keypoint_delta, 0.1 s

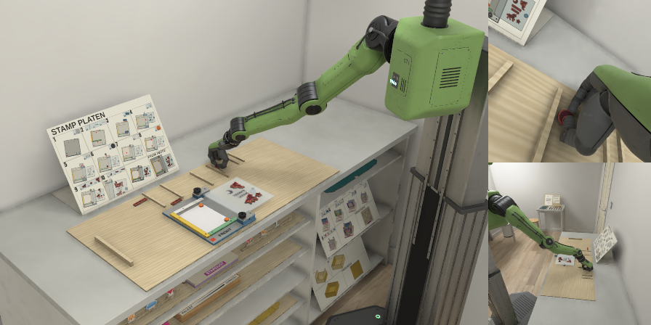R -82 1065 1863, -1 100 -1, -66 1 76, 1, tips 17 35 106, 19 56 107, 6 44 66, -10 42 58. Base. Camera 1067, 1 49 87, 100 -2 0

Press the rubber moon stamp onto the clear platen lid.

R499489500497501504503500498t500504499i501496499m500500499r500500500 B500500500
